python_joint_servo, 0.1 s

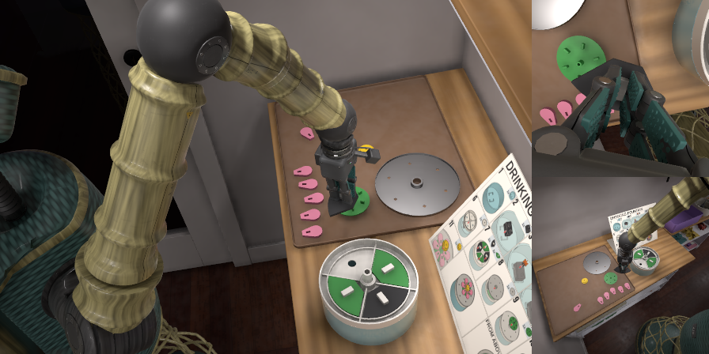R joints 153 6 6 121 -14 -31 82, 626 -198 142, 2 1 -100, -92 -40 -2, 11. Torso joints 628. Base. Camera 90 -832 1142, 33 59 -74, 76 -63 -16
arm.servo_j([2.663, 0.100, 0.111, 2.118, -0.251, -0.546, 1.426])
arm.gripper.move(0.011)
torso.move(0.628)
base.move(0.000, 0.000, 0.000)

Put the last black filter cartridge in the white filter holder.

arm.servo_j([2.711, 0.096, 0.009, 2.190, -0.173, -0.514, 1.531])
arm.gripper.move(0.000)
